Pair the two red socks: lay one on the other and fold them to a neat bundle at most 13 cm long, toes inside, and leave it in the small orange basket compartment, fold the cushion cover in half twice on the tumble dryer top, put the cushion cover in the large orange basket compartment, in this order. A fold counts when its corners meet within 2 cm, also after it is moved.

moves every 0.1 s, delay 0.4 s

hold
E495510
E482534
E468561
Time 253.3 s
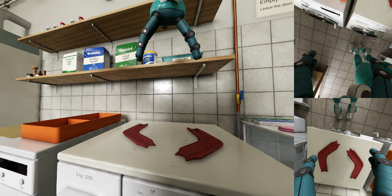C498 R513470313500600500400500501126t500425646i512574647m488574647e582424283 L418468278501600500600499499126t500575645i512426647m488426647e377428218 E501498

E460576
E465567
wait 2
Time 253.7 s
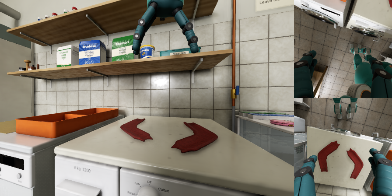C505 R508467313500600500400500495126t500425646i512574647m488574647e578421287 L415465272501600500600499506126t500575645i512426647m488426647e378426209 E497505

hold
hold
hold
hold
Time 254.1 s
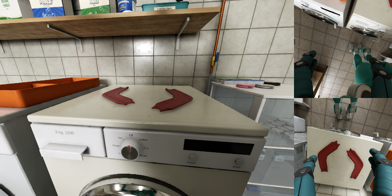C518 R498462313500600500402500483126t500425646i512574647m488574647e570416296 L410460261501600500598499518126t500575645i512426647m488426647e381421194 E490518

hold
B502500497
B509502485
B521505468
B531507452
B537508442
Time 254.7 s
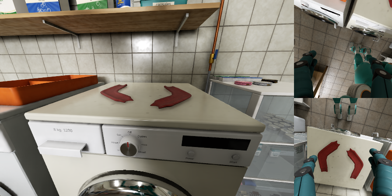C518 R497462312500600500402500482126t500425646i512574647m488574647e570416296 L410460261501600500598499518126t500575645i512426647m488426647e381420194 E490518

B538508440
B534507447
B526506460
B514503478
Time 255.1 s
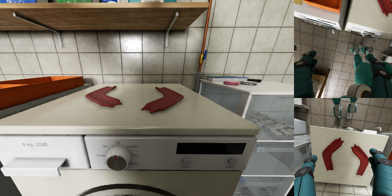C518 R497462313500600500402500482126t500425646i512574647m488574647e570416296 L410460261501600500598499518126t500575645i512426647m488426647e382420194 E490518

hold
hold
hold
hold
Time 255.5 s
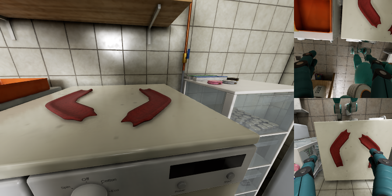C518 R497462313500600500402500482126t500425646i512574647m488574647e570416295 L410460261501600499598499518126t500575645i512426647m488426647e382420193 E490518

hold
hold
hold
hold
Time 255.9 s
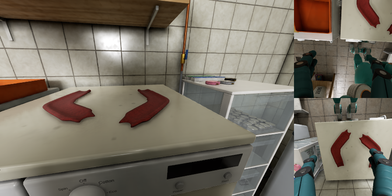C518 R497462312500600500402500482126t500425646i512574647m488574647e570416296 L410460261501600500598499518126t500575645i512426647m488426647e381420194 E490518

Le494506504
Le489512509
Le487514511
R500504500500501500500t500508500i500492500m500492500 L500504500t500492500i500509500m500509500
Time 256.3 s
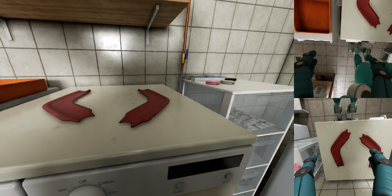C518 R497462312500600500402500482126t500425646i512574647m488574647e570416296 L410460261501600500598499518126t500575645i512426647m488426647e381420194 E490518

R499511500500504500500t500512500i500488500m500488500 L500511501t500488500i500512500m500512500e496505500
R498523500500508499500t500511500i500489500m500489500 L499524501t500489500i500511500m500511500e496507498
R497535500500511499500t500509499i500490499m500490499 L499538502t500491499i500511499m500511499e495509495
R495544500500514499500t500507500i500489500m500489500 L499546504t500493500i500511500m500511500e497506495
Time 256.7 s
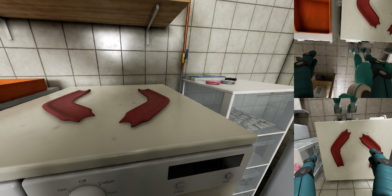C518 R497463312500600500401500483126t500427646i512572647m488572647e570416296 L410461261501600500598499518126t500574646i512428647m488428647e377425198 E490518

R495549500500516499500t500506500i500489500m500489500 L500549505t500494500i500511500m500511500
R496550499499517499500t500506500i500488500m500488500 L505544509500499500500t500494500i500512500m500512500
R496549499499517498500t500507500i500489500m500489500e491512509 L513535516t500493500i500512500m500512500e477531537
R495541500500516498500t500507500i500489500m500489500 L517523522501499499500t500493500i500512500m500512500e470556557
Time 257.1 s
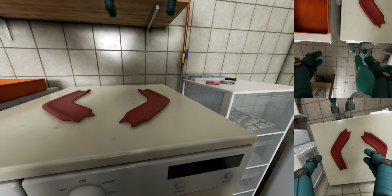C518 R496477312501600500400501499100t500440646i512557647m488557647e570420299 L410476262501600500598499518099t500560646i512444647m488444647e375428196 E490518

R496529500500512499500t500508500i500488500m500488500 L518512523501498499500t500492500i500512500m500512500e477561563
R497520500500510500500t500508500i500488500m500488500 L518505521t500491500i500512500m500512500e491546558
R498517500500510500500t500509500i500488500m500488500 L520501522501498500500t500491500i500511500m500511500e501529551
R498520499500511499500t500509500i500495500m500495500 L525504527t500491500i500505500m500505500e508522554
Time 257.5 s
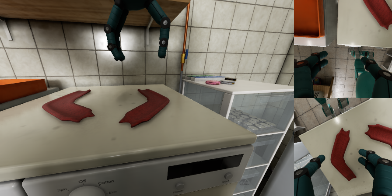C518 R494497312504600499403504524079t500448646i512544647m488544647e565425303 L415491268501600500598499519078t500552646i512457647m488457647e367442211 E490518

R497522499500513499500t500509500i500496500m500496500 L531505535500497499500t500490500i500504500m500504500e515513557
R496519500500512499500t500512500 L535506539500497499500t500488500e520504554
R498513500500508499500t500504499i500495499m500495499 L536505539501497499500t500496499i500506499m500506499e524497548
R499506500500504500500t500502500i500499500m500499500 L536505539501497499500t500498500i500501500m500501500e527498545
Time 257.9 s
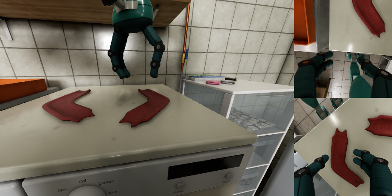C518 R493506312505600498408505539056t500458646i512531647m488531647e562428305 L424494279502600500598498522056t500542646i512469647m488469647e366458236 E490518

Rt500503499i500497499m500497499 L535505539501497499500t500496499i500502499m500502499e528496540
Rt500513497i500492498m500492498 L535506539501497499500t500487498i500507499m500507499e530496537
Rt500501500i500501500m500501500 L535505540501497499500t500499500i500499500m500499500e533500536
Rt500500501 L535506539501497498500t500501501i500497501m500497501
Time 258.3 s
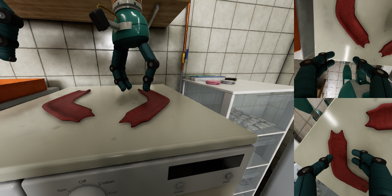C518 R492513311506600497414506551045t500466645i512528646m488528646e560430306 L440496296502600500596498527044t500534645i512473646m488473646e377458258 E490518

L534506538501497498500t500504501
L532508536501498499500
L530509534501498499500i500499500m500499500
L529510533501497499500
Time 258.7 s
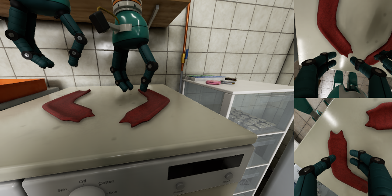C518 R492513312505600497414506551039t500470645i512527646m488527646e560430306 L456499313503600501595497531038t500529645i512474646m488474646e392458274 E490518

L528511533501497499500
L528511533501498499500
L528511533501498499500
L528516533501498499500
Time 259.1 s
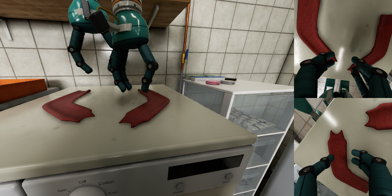C518 R492513312505600497414506551042t500470646i512529646m488529646e560430306 L470503329504600501594496535042t500530645i512471647m488471647e407460285 E490518

L529522533501498499500
L528521532501497499500
L526515531
L520508524501498500500
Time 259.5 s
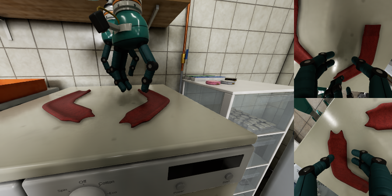C518 R492513312505600497414506551042t500470646i512529646m488529646e560430306 L482509343505600501592495538042t500530645i512471647m488471647e425462292 E490518

L513504515
L507501508
R500500500 L502500503501500499500
hold
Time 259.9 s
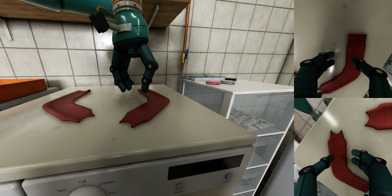C518 R492513312505600497414506551042t500470646i512529646m488529646e560430306 L493516355505600502591495541042t500530645i512471647m488471647e446464294 E490518

hold
R500505500t500503500i500498500m500498500 L501504500t500498500i500503500m500503500
R500512500t500506500i500495500m500495500 L502508501500501500500t500495500i500505500m500505500
R499520499500499500500 L503514501i500505500m500505500
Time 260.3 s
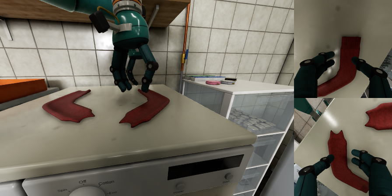C518 R492513312505600497414506551042t500470646i512529646m488529646e560430306 L495516357506600503591494541042t500530645i512471647m488471647e450463294 E490518

R499525499t500501500i500499500m500499500 L502517501500501500500t500499500i500501500m500501500
R499523499t500506498i500496499m500496499 L502517501500502500500t500494499i500505499m500505499
R499517499t500501500i500498500m500498500 L502513500t500498500i500502500m500502500
R500511499t500505499i500497500m500497500 L501509500t500495499i500504499m500504499
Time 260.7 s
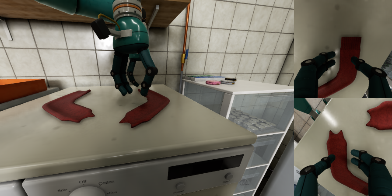C518 R492517311505600497414506551034t500474646i512525646m488525646e559433307 L495519358506600503591494540035t500526645i512475647m488475647e451465294 E490518

R500506500t500508498i500495499m500495499 L500505500t500501500i500499500m500499500
Rt500499500i500500501m500500501 L500502500i500499500m500499500
hold
Ri500502501m500502501
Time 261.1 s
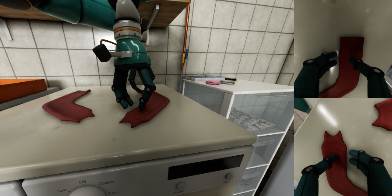C518 R492525311505600497414506550029t500477645i512523646m488523646e558437308 L496525358506600502592494539028t500523645i512478646m488478646e452468293 E490518

hold
L500501500
R500502500 L500502500
R500504500 L500504500
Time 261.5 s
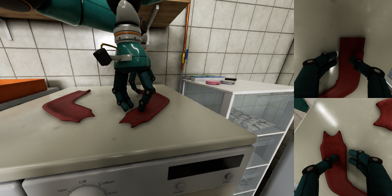C518 R492526311505600497414506550029t500477645i512522647m488522647e557437309 L496526358506600502592494539030t500524645i512477646m488477646e452469293 E490518

hold
hold
Ri500501500m500501500
hold
L500501500
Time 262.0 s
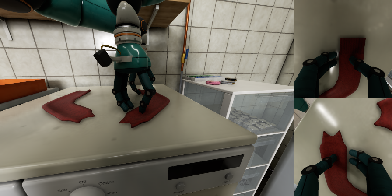C518 R492527311505600497414506550029t500476645i512522647m488522647e557438309 L496527358506600502592494539030t500524645i512477646m488477646e452469293 E490518

L500502500
Ri500502500m500502500 L500504500
hold
L500504500
Li500499501m500499501
Ri500501501
R500501500t500503501i500498501m500497501 Lt500497500i500502501m500502501
R501501500t500504501i500496501m500496501 L502503501t500496501i500503501m500503501
R503502499t500504500i500496500m500496500 L503502502i500504501m500504501
R504502498t500506500i500495500m500494500 L504502502t500496500i500505500m500505500
R504502498t500506500i500495500m500494500 L505502502t500495500i500505500m500505500
R504502499t500505500i500495500e499498499 L505502502t500494500i500505500m500505500
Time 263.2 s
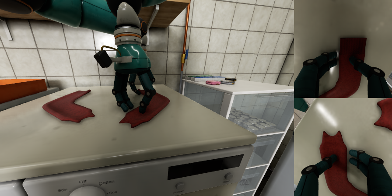C518 R492527311505600497414506550028t500477646i512522647m488522647e558438309 L496527358505600502592494539028t500523645i512478646m488478646e452469294 E490518

R504502499t500505500i500495500m500495500 L505502502t500495500i500505500m500505500
R504502498t500506500i500495500m500495500 L504502501t500495500i500505500m500505500
R504502498t500505500i500495500m500495500 L504502501501500499500t500495500i500505500m500505500
R504501499t500505500i500495500m500495500 L504502502t500495500i500505500m500505500
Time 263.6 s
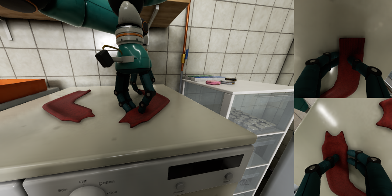C518 R493527310505600497414506550016t500484646i512518647m488517647e559437309 L497527358505600502592494539018t500518646i512483646m488483647e455469293 E490518

R503501499t500505500i500495500m500495500 L504502502501500500500t500495500i500505500m500505500
Rt500505500i500495500m500495500 L503502501501500500500t500495500i500505500m500505500
Rt500505500i500495500m500495500 Lt500495500i500505500m500505500
Rt500505500i500495500m500494500 Lt500495500i500505500m500505500
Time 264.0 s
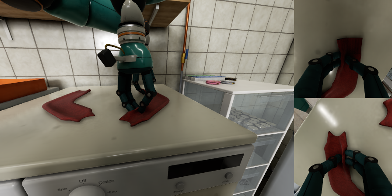C518 R494526310505600497414506550004t500490645i512512647m488511647e560436308 L499527359506600503592493539006t500511646i512489646m488489646e456469293 E490518

Rt500500499i500494500m500493500 L500502500t500499500i500506500m500506500
R500500500500499500500t500500499i500493499m500492499 L500500500t500499499i500507499m500507499
R501496499t500504498i500497498m500496498 L500496500499501501500t500496498i500503498m500503498
R501489499501498501500t500516493i500491495m500490494 L500490500500503501500t500484493i500510495m500510495
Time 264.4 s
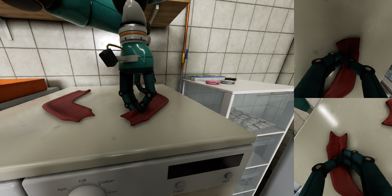C518 R495526309505600497414506550000t500494646i512508647m488508647e560436308 L500527359506600504592493539000t500508646i512493647m488492647e457469293 E490518

R500483498502496501500t500526487i500484491m500483490 L500484498501504501500t500474486i500517490m500517490
R499481497501495501500t500531481i500477487m500476486 L497480497502504502500t500469481i500523487m500523487
R497479496501493501500t500529481 L495479496503504502500
R494478496501490501500e502488495 L489479495506504503500
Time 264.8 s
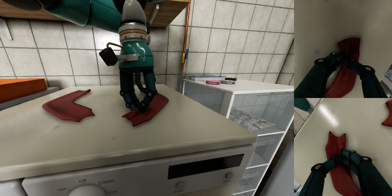C518 R495525309505600497413506549000t500492646i512505647m488505648e561435308 L500525359505600503592494538000t500509647i512495647m488494647e457467293 E490518

R491479494500487501500e499488495 L484478492510505503500
R489478493499484502500i500478488 L479479491509506503500
R488479493499483501500 L478480490506506503500
R488479494500483501500 L478479492503505503500
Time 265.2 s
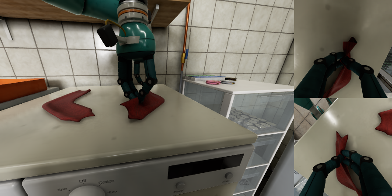C518 R494516308503600500409503541000t500495646i512505647m488506647e562430306 L498517358503600507595495532000t500506646i512495647m488495647e449463294 E490518

R486480494500483502500 L476480492501505503500
R485483495500483502500 L473483493501503503500
R484486497499483503500 L470486494502501504500
R483489499499484503500 L469489496501499505500
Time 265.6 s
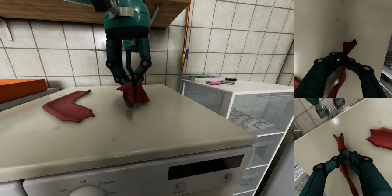C518 R489507305501600500402501518000t500496646i512505647m488506647e561428304 L489508355499598520597496523000t500506646i512495647m488495647e432458293 E490518

R484492499500486503500e490499499 L471491497501498505500
R488494500500489502500 L478494497
R492496500500493501500 L486496498500499502500
R496498500500497501500 L494498499
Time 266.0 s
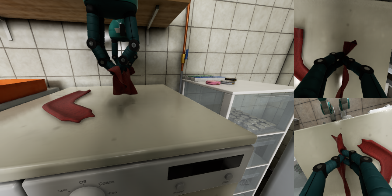C518 R483500303497600499400497492000t500496645i512504647m488506647e558428304 L476500352495597522598501519000t500506646i512495647m488495647e422454290 E490518

hold
R501500500
hold
hold
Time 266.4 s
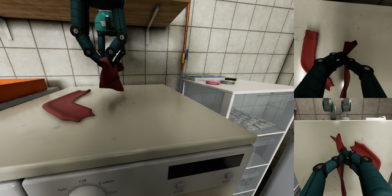C518 R478497303495600499403495478000t500496645i512504647m488506647e555427304 L468497351490597523598505522000t500506646i512495647m488495647e418453289 E490518

R495501499500498501500 L493501499500499501500
R490501499499496503500 L485501497500497503500
R481501498498493505500 L472502494499494505500
R474502496498491506500 L463502492499492507500
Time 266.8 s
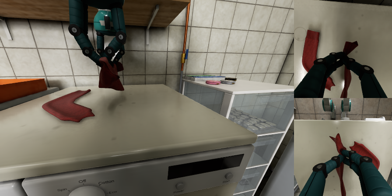C518 R478497303495600499403495478000t500496645i512504647m488506647e555427304 L468497351490597522597505522000t500506646i512495647m488495647e418453289 E490518

R470502495498489507500 L456502491498491508500
R468502496498488508500e483511503 L454502490498491509500
R468502496497489509500e484510502 L454502490499491509500
R468502495497489509500 L454503489498491509500e481490487
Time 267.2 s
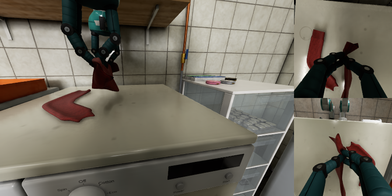C518 R471497302490599497405489470000t500496645i512504646m488506647e551431306 L458498349483596521595511528000t500506646i512495647m488495647e412452286 E490518

R468503495497488508500 L454504489498491509500e483488487
R468503495498488508500 L455502490498491509500e485491488
R467504494498489509500 L456504489497493509500e486492488
R467506492498491510500 L459506489496496509500e488495490
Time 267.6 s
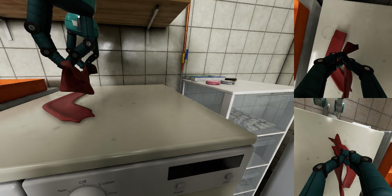C518 R457498300479597490414477455000t500496645i512504646m488506647e544436307 L438499345468593516589523540000t500506646i512495647m488495647e403450281 E490518

R467509490497492511500 L463509488494499509500e490498492
R469512489497492511500 L467513488491502509500
R477514494498493511500 L476514493490503509500e500501500
R487515500499493511500 L486515500489503508500e511500508
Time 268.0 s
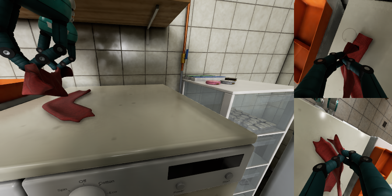C518 R442500297469593482426465443000t500496645i512504646m488506647e535443307 L418500340454589508579537549000t500506646i512495647m488495647e396447276 E490518

R501515508499493511500 L501514508489504507500e522504517
R511514513499493511500 L512514514488504507500e533507523
R518512516499493511500 L518513517488504506500e542506526
R521509517500493512500 L521509518488504506500e547505523
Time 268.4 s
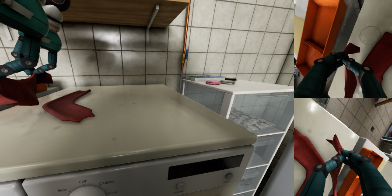C518 R431505293457587474440452436000t500496645i512504646m488506647e531453308 L405506336443582498574553541000t500506646i512495647m488495647e397447276 E490518

R523512516500493511500 L522511516489504506500e548510521
R522513515500494510500 L522513515490504505500
R521515513500495507500 L520515514492503503500
R519515511500496505500 L518515512494502502500
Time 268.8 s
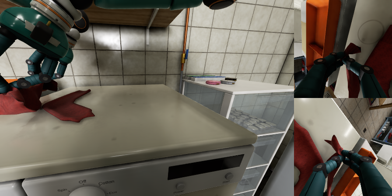C518 R435510299446578468456442431000t500496645i512504646m488506647e544464312 L409511341435575487570566526000t500506646i512495647m488495647e414450286 E490518

R517515510500498503500 L516515510496502501500
R515514509501499501500 L515515510
R514511508 L514511509503501501500
R512509507500499500500 L512509507505500501500
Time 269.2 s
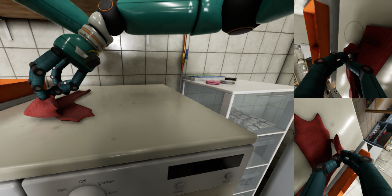C518 R444516305439571464470437428000t500496645i512504646m488506647e555474314 L419516347429568480567573512000t500506646i512495647m488495647e432459293 E490518

R509506506 L508506505505500501500
R506504503 L506504503
R503502501e503497500 L503501502502500500500
hold
